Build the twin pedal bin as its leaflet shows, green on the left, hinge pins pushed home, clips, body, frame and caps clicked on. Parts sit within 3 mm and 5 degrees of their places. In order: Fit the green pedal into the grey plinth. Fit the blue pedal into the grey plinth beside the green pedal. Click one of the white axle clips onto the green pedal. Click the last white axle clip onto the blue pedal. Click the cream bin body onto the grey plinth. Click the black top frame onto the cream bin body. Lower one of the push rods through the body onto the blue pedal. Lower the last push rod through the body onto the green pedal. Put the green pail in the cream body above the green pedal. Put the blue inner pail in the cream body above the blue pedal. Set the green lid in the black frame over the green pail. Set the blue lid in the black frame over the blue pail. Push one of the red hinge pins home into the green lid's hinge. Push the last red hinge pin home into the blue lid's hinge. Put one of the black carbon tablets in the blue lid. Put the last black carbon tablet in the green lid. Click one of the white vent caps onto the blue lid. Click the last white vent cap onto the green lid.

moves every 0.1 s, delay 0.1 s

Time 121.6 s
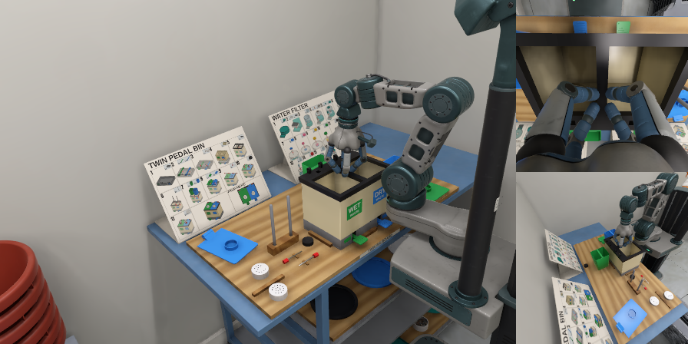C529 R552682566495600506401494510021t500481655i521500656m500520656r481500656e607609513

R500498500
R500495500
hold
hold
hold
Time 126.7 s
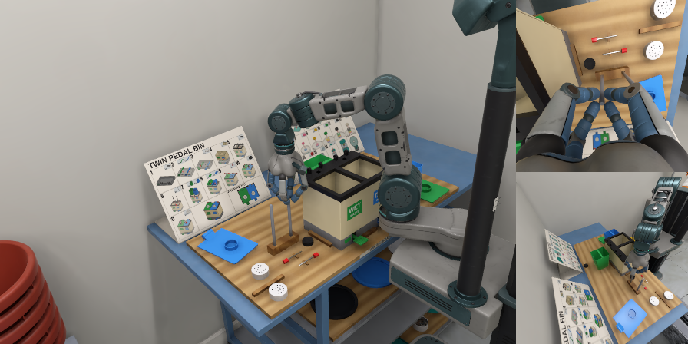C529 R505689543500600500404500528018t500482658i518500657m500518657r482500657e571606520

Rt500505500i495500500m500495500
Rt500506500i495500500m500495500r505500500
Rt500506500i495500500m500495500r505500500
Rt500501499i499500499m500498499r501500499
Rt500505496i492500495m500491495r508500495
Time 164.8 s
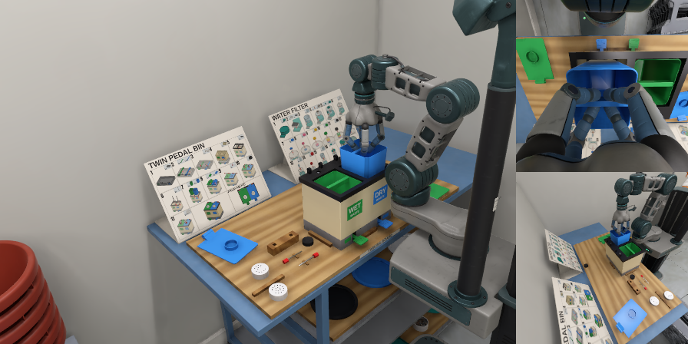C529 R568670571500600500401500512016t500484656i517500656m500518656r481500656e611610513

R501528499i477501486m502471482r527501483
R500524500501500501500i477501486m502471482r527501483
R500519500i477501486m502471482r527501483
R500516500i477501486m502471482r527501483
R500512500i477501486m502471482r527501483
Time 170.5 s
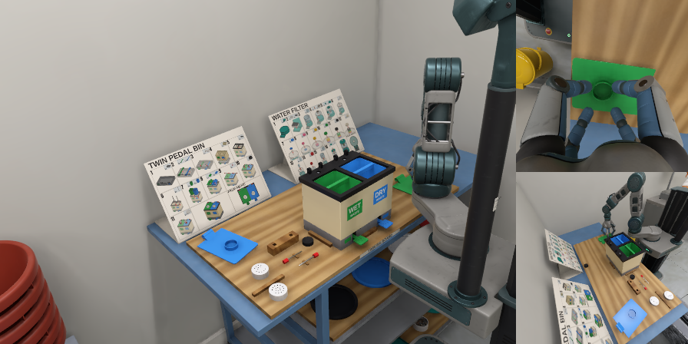C529 R633718605500600500494500600054t500463657i536500658m500536657r464500657e618606553

R500521501
R500523501
R500517501
R499509500
hold
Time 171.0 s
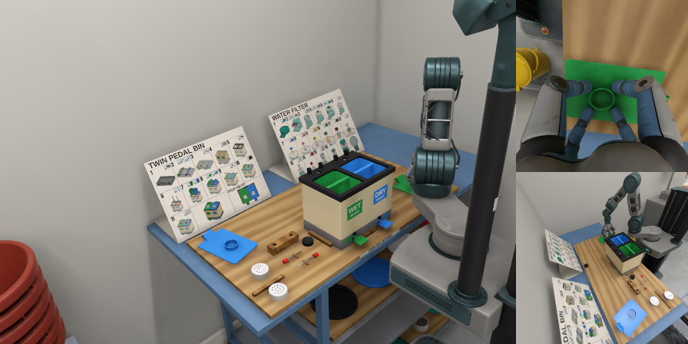C529 R633727606500600500495500600054t500463657i536500657m500536657r464500657e620608560

hold
Rt500504500i495500500m500495500r504500500
hold
Rt500504500r504500500
Rt500504500i495500500m500495500r504500500
Rt500504500i495500500m500495500r504500500
Rt500504500i495500500m500495500r504500500
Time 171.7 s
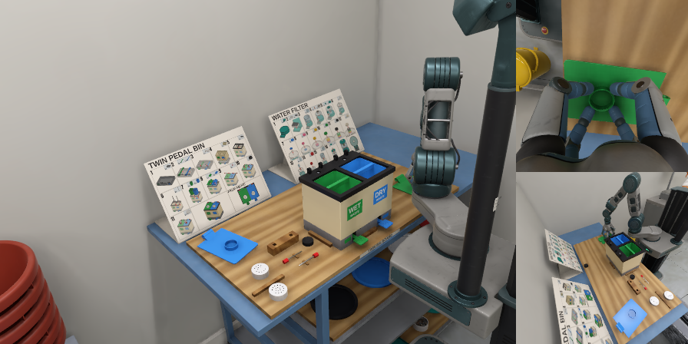C529 R633727606500600500495500600043t500468657i531500658m500530658r469500657e620608560

Rt500501500i499500500m500498500r501500500
Rt500504498i492500497m500492497r507500497
Rt500509496i486500494m500486494r514500494
Rt500511495i483500492m500483492r517500493
hold
Ri484500493
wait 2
R500490499
R498478498
R490467494
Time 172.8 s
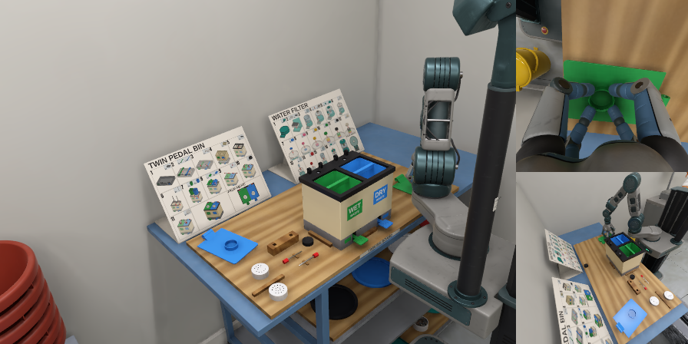C529 R633725606500600501495499600040t500470656i529500657m500528657r470500657e618607556

R482461489
R475457484
R472455482
R470455481499500500500
R470455482
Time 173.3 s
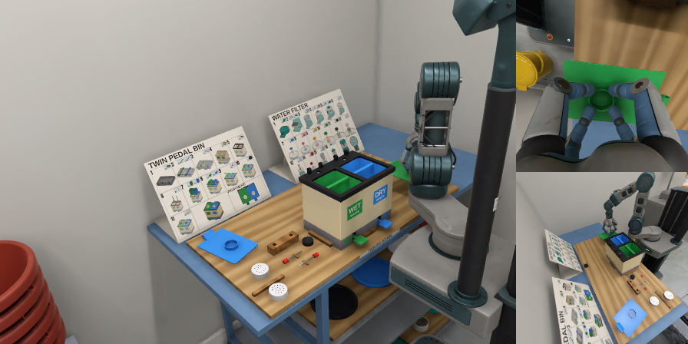C529 R623706600500600501495499600040t500470656i529500657m500528657r470500657e610605537

R470455481
R470455481
R470455481
R469456481499501500500
R465461479
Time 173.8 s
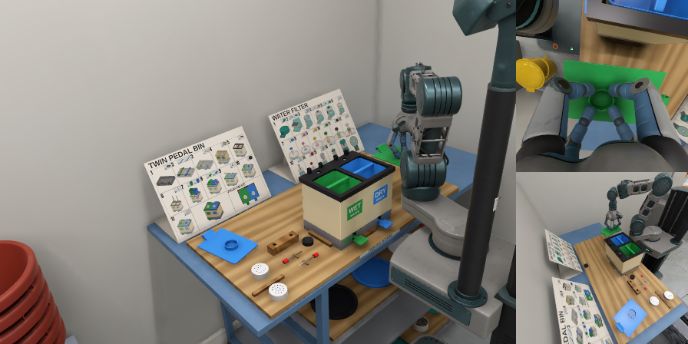C529 R607680589500600501496499600040t500470656i529500657m500528657r470500657e603609515

R461468476
R456479473e494504479
R453487471e494502480
R451491469499501500500e492500480
R452493469e488498481
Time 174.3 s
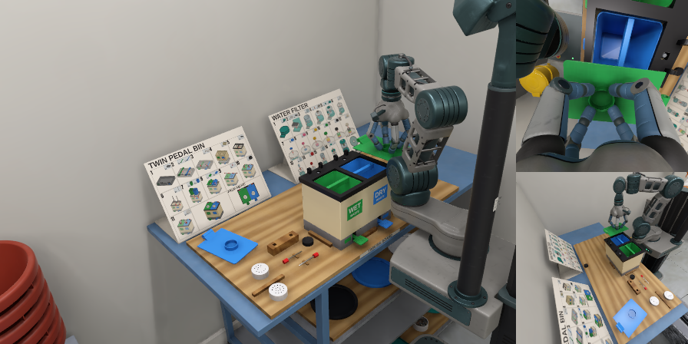C529 R588668577500600501497499600040t500470656i529500657m500528657r470500657e601611506

R452495469e491497484
R451496469e501499490
R452497469e510500498
R454498470e516501507
R456499471500501501500e517501514
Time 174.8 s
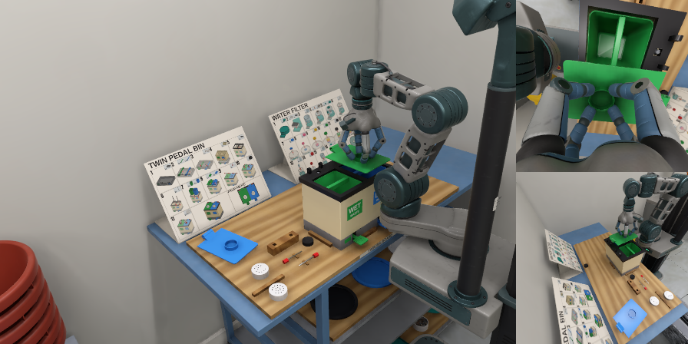C529 R562667560501600500498500600040t500470656i529500657m500528657r470500657e598609499

R462501475e510500513
R476506482
R488511490
R495510497
R499505500500500501500
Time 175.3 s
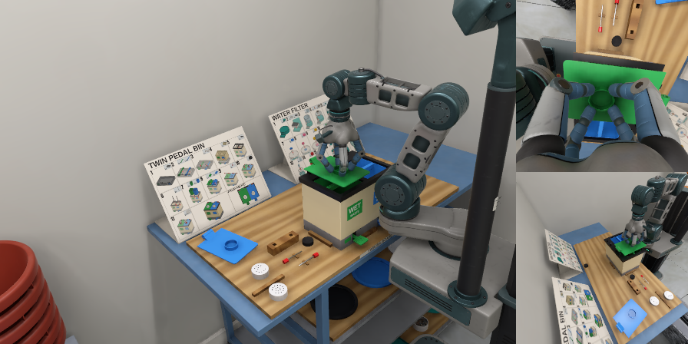C529 R546671549501600501499499600040t500470656i529500657m500528657r470500657e602609503

hold
hold
hold
hold
hold
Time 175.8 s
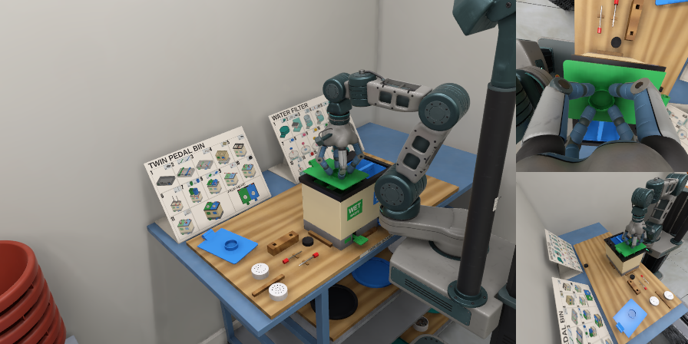C529 R546672549500600501499499600040t500470656i529500657m500528657r470500657e602609503

R499503500501500500500
R499507500
R500509500
R500509500
R500509500
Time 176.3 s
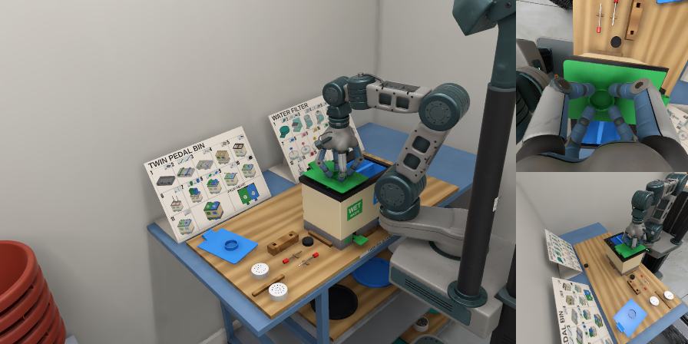C529 R546675549500600502499498600040t500470656i529500657m500528657r470500657e602609503

R500509500
R501507500t500510497i485499495r517499493
hold
hold
hold
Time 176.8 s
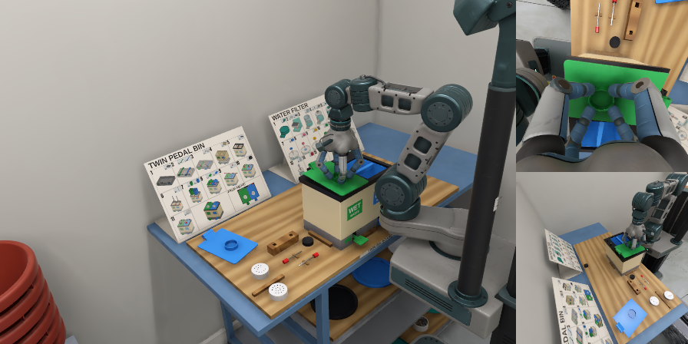C529 R546676549498600503499497600040t500470657i528500656m500528656r470500657e603610502

R500499501498500496500
R501493501497500495500i486499495m499485494r517499492
R500489501496499496500
R501490501497499497500
R501494501i485499494m499485494r516499493
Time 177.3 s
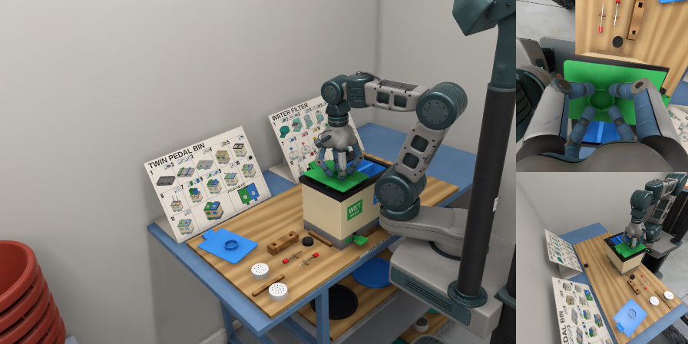C529 R546673549502600499498501600040t500470657i529500657m500528656r470500657e601609504

hold
hold
hold
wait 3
R499503500500501501500
R499507499501502503500
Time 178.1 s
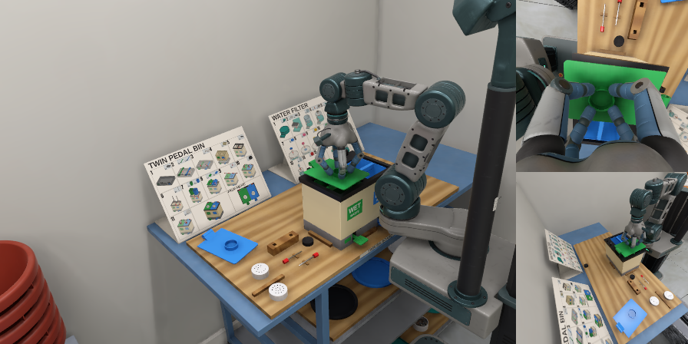C529 R546672549503600499498502600040t500470657i529500657m500528656r470500657e600608505

R499509498i485499494m499485494r516499493
R500509498i485499494m499485494r516499493
R500509500i485499494m499485494r516499493
R500508501i485499494m499485494r516499493
R500505500i485499494m499485494r516499493
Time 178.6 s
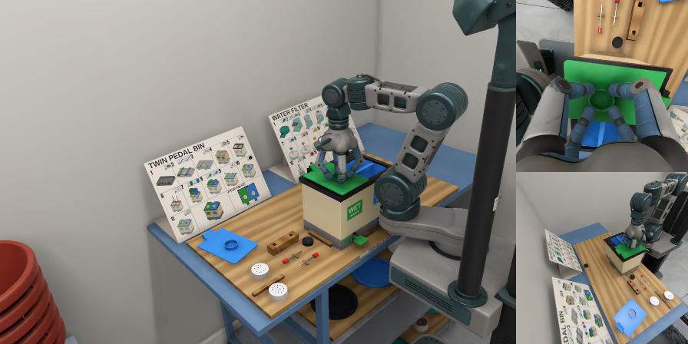C529 R546676549501600499500501600040t500470657i529500657m500528657r470500657e600609503

R500503500i485499494r517499493
Ri485499494m499484493r517499493
Ri485499494m499484493r517499493
Ri485499495m499484494r517499493
R500502500i485499495m499484494r517499493
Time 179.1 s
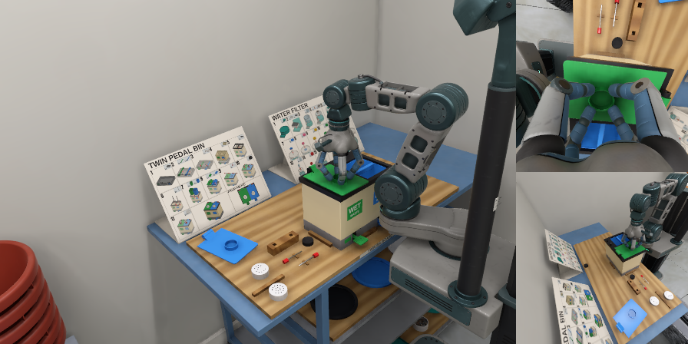C529 R546677549500600499500501600040t500470657i529500657m500529657r470500657e600609503

R500501500i485499495m499484494r517499493
R501501501501499499500i485499494m499484493r517499493
R502501501501498499500i485499494m499484493r517499493
Ri485499494m499484493r517499493
Ri485499494m499484493r517499493
R500501500i485499494m499484493r516499493
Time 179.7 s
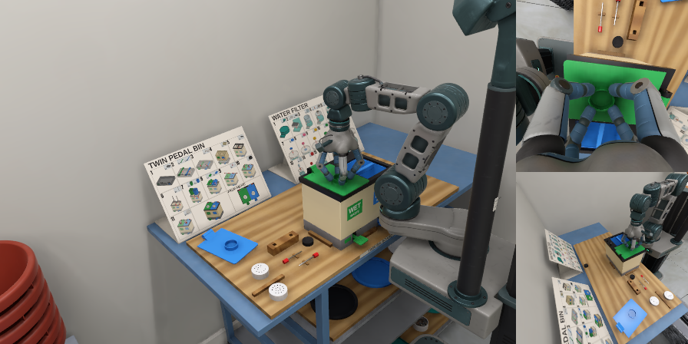C529 R546677549500600500498500600040t500470657i529500657m500529657r470500657e601609503

Ri485499494m499484493r516499493
R500501500i485499493m499484493r516499493
Ri485499494m499484494r516499493
Ri485499494m499484494r516499493
Ri485499494m499484493r517499493
Ri485499494m499484493r517499493
Rt500507497i489499496m499488495r513499495
Rt500502499i496500499m500496499r504500499
Rt500499500i501500500m500501500r499500500
Rt500497500i503500500m500503500r497500500
Rt500496500i505500500m500505500r496500500
hold
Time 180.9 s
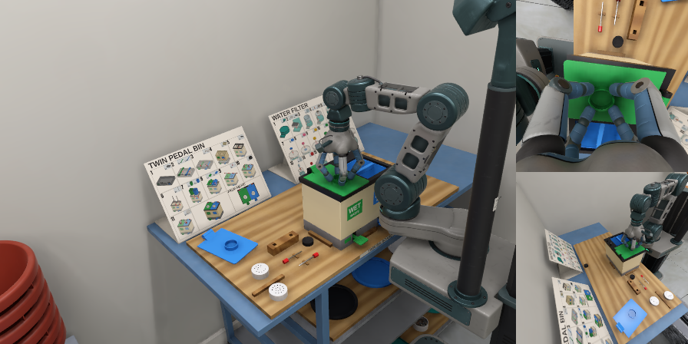C529 R546678549500600500498500600044t500468657i531500657m500531657r468500657e601609503

hold
Rm500502500
Ri502500500m500502500
hold
Rm500501500
hold
Rm500499500
hold
R499493500
R497480500
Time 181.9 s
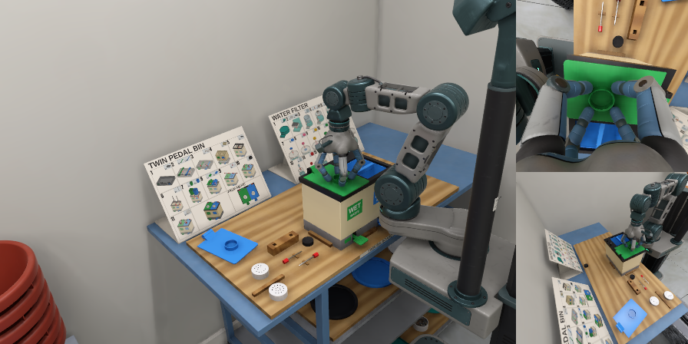C529 R546678549500600500498500600050t500465657i535500657m500534657r465500657e601609503

R486475499i501500500m500502500r499500500
R468482497500499500500t500499500
R452493496500497500500
R445501496500496500500r499500500
R445507496500497501500
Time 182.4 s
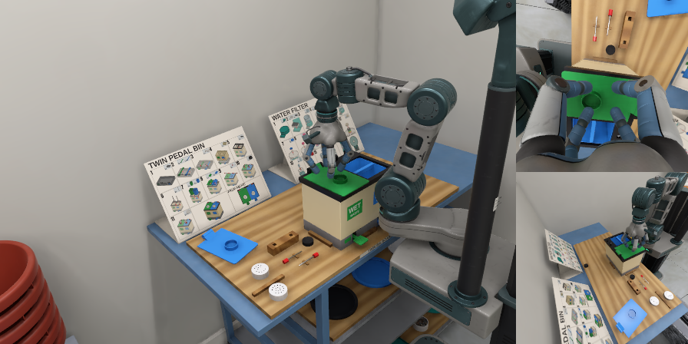C529 R534669548501600500496500600052t500464657i536500657m500535657r465500657e594606507

R446514496500497501500m500501500
R448521496500497501500
R452529496500497501500
R455533496
R456534496501498502500
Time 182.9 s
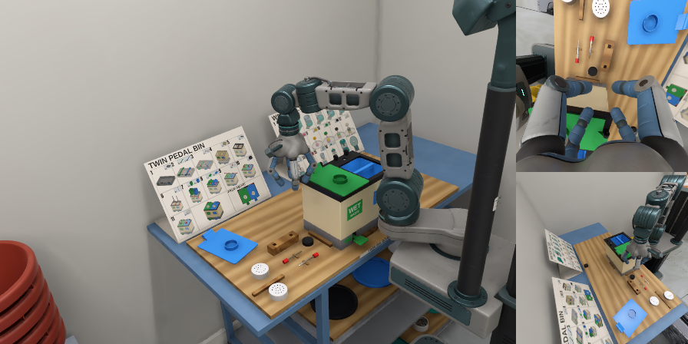C529 R505679545501600500491501600054t500464657i536500657m500536657r464500657e568606517

R455535497501497502500
R456535497500497501500
R456535497500497501500
R455535496
R455535496500498502500
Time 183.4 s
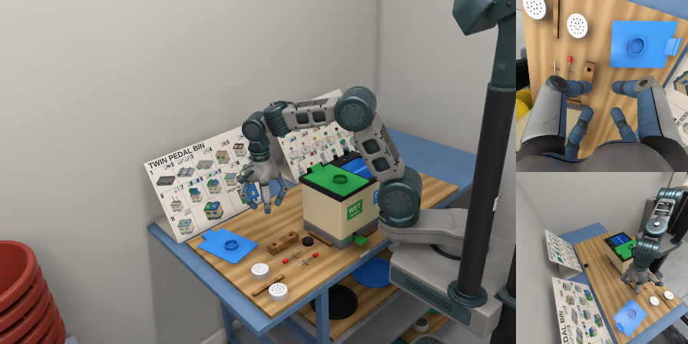C529 R482697543501600500486500599054t500464657i536500657m500536657r464500657e546616521

R456535497500497501500
R458534498500497501500
R460532498
R467527498501498502500
R475520499
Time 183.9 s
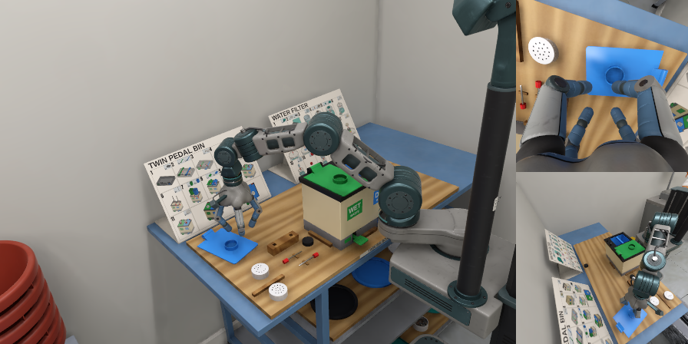C529 R463713541502600500483501598054t500464657i536500657m500536657r464500657e530631523

R484512499
R492506500
hold
hold
hold
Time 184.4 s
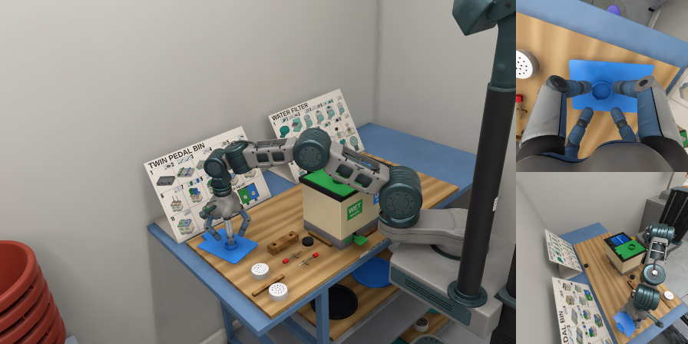C529 R455719541500600500481500598054t500464657i536500657m500536657r464500657e524640523

hold
hold
hold
R501510499499499500500
R501520499
R501522500
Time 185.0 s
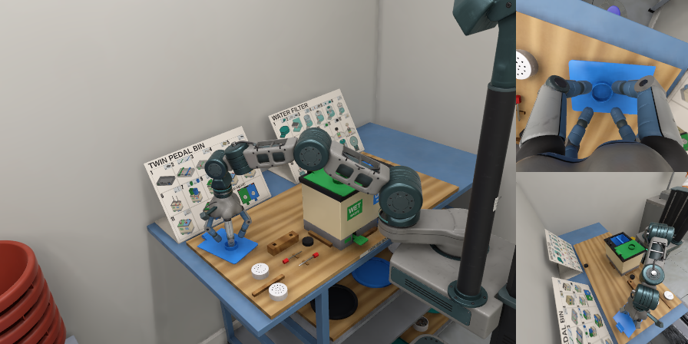C529 R455723540500600500481500598054t500464657i536500657m500536657r464500657e524641524

R500516500
R500508500
hold
hold
Rt500504500i496500500m500496500r504500500
hold
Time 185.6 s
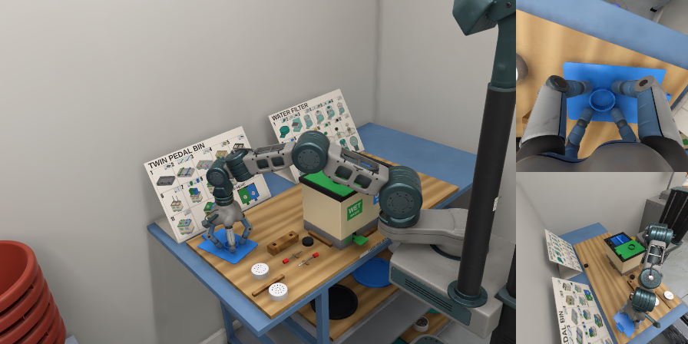C529 R455727540500600500481500598053t500465657i535500657m500536657r464500657e523642524

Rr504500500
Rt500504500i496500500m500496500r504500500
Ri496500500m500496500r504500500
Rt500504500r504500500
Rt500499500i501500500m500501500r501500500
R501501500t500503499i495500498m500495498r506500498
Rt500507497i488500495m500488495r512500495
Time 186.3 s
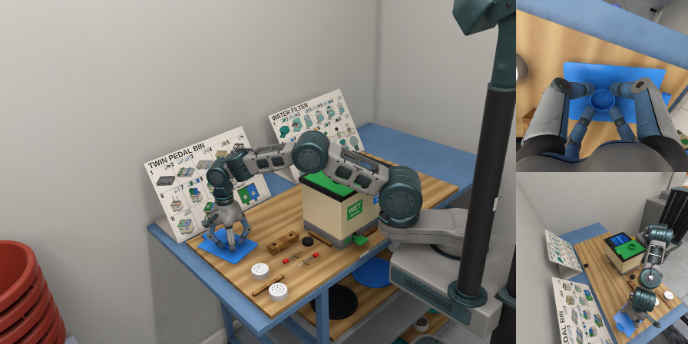C529 R455727540500600500481500598043t500469657i531500657m500532657r470500658e523642524

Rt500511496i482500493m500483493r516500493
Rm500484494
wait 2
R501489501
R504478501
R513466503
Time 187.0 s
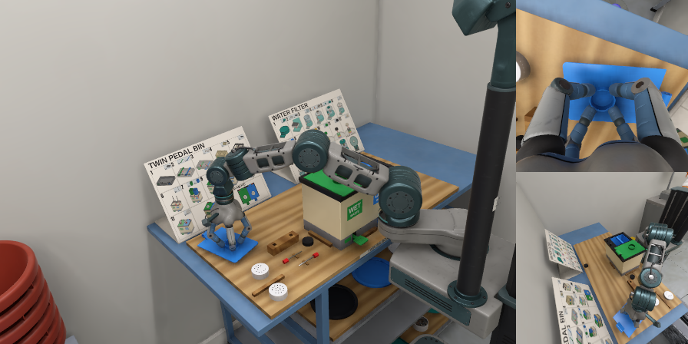C529 R456723540500600500481500598039t500471656i529500657m500529657r471500657e524640524

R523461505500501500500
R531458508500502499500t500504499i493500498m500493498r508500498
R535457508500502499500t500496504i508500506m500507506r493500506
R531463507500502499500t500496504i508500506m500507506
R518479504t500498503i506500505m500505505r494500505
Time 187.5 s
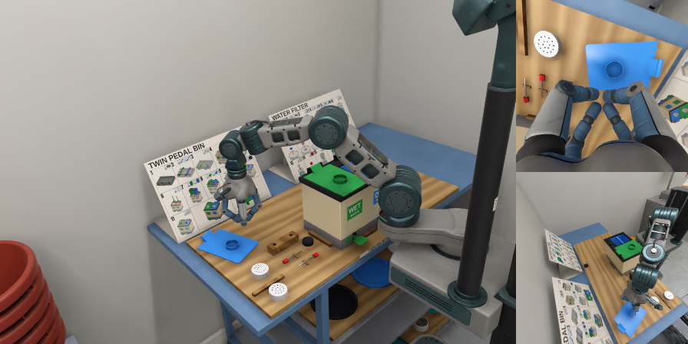C529 R471703544499600500483500599023t500477656i519500655m500519655r481500655e538622523

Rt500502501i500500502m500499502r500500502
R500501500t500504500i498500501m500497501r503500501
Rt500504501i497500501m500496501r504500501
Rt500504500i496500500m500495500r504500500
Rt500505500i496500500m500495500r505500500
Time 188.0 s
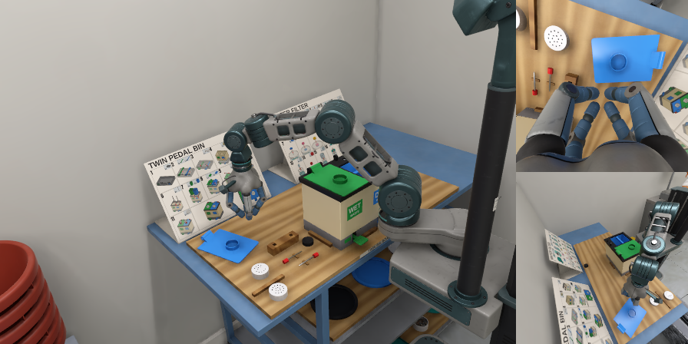C529 R472701544500600500483500599017t500481658i518500657m500517658r482500658e539621523

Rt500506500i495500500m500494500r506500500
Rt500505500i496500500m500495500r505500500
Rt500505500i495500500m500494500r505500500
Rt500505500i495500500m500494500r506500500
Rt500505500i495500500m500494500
